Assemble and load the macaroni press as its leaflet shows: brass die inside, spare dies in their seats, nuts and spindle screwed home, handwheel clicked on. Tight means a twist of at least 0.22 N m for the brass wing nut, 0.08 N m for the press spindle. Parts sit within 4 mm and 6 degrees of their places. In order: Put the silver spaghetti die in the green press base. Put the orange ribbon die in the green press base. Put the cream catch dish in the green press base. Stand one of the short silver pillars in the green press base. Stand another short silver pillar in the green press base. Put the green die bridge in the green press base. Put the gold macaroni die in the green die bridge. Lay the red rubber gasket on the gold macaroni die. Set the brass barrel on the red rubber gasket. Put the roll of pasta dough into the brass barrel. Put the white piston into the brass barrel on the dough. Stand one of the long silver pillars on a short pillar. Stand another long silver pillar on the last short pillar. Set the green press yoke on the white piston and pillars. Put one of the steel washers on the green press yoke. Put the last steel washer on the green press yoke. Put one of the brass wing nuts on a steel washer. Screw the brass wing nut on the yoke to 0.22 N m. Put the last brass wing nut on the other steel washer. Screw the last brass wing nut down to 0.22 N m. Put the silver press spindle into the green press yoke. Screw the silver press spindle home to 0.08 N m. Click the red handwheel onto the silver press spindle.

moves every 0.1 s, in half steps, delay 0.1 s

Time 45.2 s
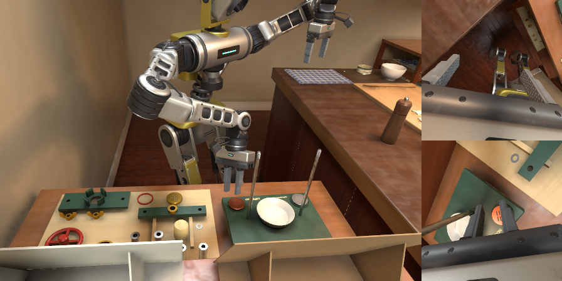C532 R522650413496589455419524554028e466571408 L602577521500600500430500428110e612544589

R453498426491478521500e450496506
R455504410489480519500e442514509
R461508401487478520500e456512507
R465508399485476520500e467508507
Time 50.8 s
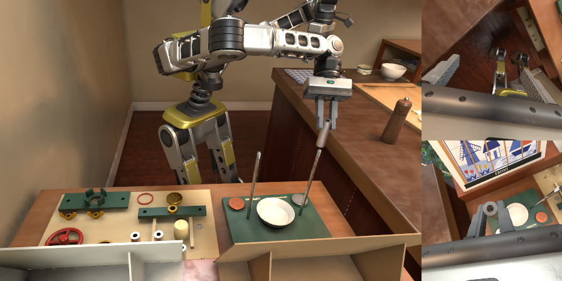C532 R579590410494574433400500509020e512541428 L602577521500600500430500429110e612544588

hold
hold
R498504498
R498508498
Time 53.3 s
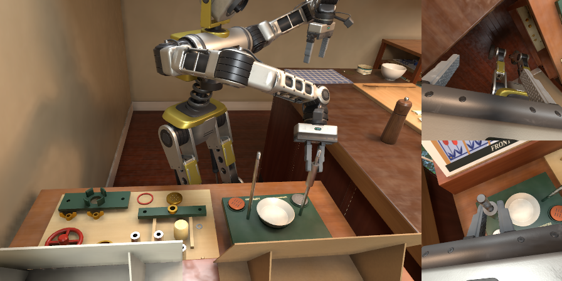C532 R579627410494574433400500509020e518558426 L602577521500600500430500428110e612544588

R500590500
R500588500
R500580500500498500500
R500570500
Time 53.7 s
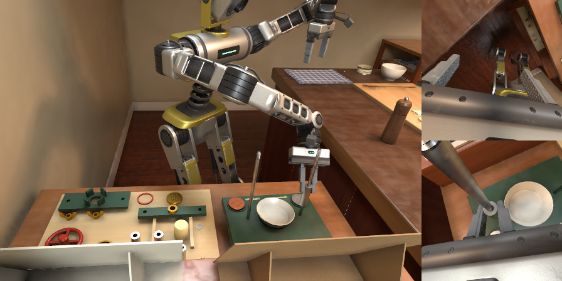C532 R579646410494574433400500509020e521570427 L602577521500600500430500428110e612544588

R500550502
R500528502
R500512500
hold
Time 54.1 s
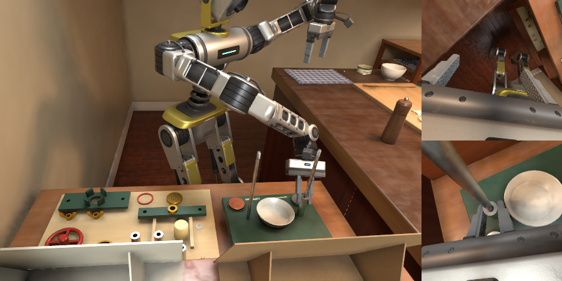C532 R579656410495574433400500508020e523577429 L602577521500600500430500428110e612544588

hold
R500500500500500500510
R500500500500500500509
hold
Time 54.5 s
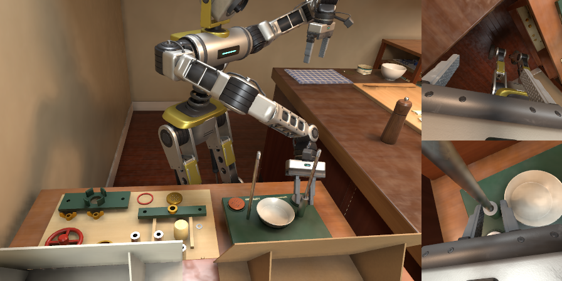C532 R579656410495574433400500508030e523577429 L602577521500600500430500428110e612544588

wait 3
R501488516
R499478534
R479472543
R453474541500502500500
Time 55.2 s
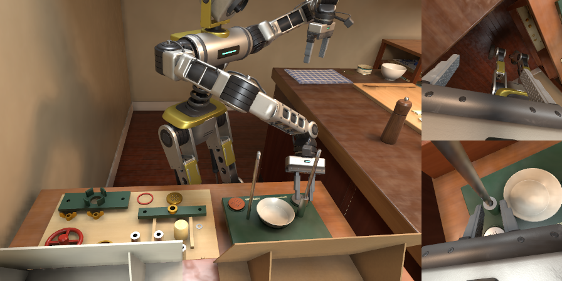C532 R579654414495574433400500508029e523576430 L602577520500600500430500428110e612544588

R426480531
R405486524500504500500
R394490516
R391492509500504502500
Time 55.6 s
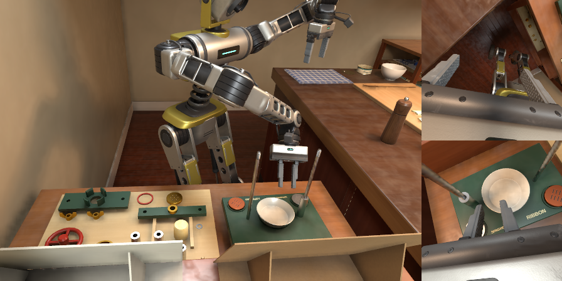C532 R564649421495574433400501509029e517570424 L602577521500600500430500429110e612544588

R391496499
R393498485500504502500
R395502470
R400502456502504500504
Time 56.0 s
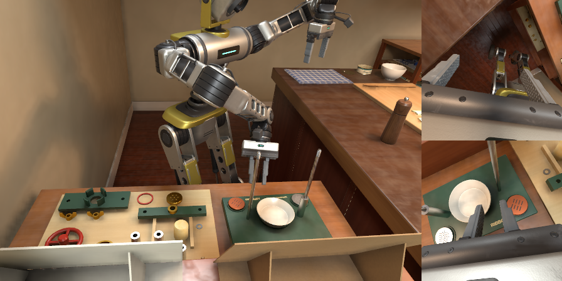C532 R541648421493574433401500511029e503566415 L602577521500600500430500428110e612544589

R410502443502504500500e390502467
R417504434e369522471
R422504427500502500500e357534484
R427504422500502500503e361532499
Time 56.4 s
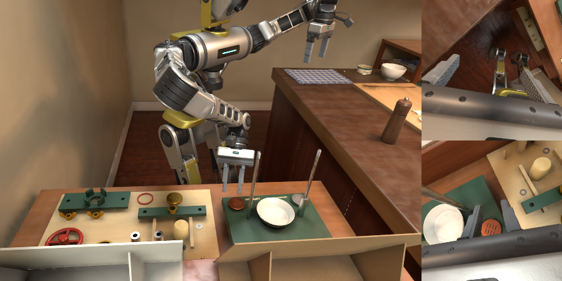C532 R520648410492575434401500513033e479567408 L602577521500600500430500428110e612544589

R432506417e375526513 Le500504500
R435508413498502500500e393516522
R437508411498504500500e413508525
R441510412e425510527
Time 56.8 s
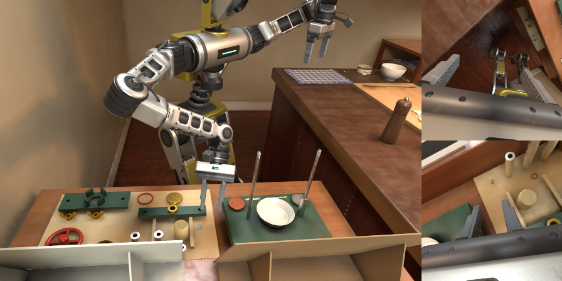C532 R505650392491574434401500514036e450572410 L602577521500600500430500428110e612544589

R445510414500502500500e439508525
R448508419
R457506437
R471506455
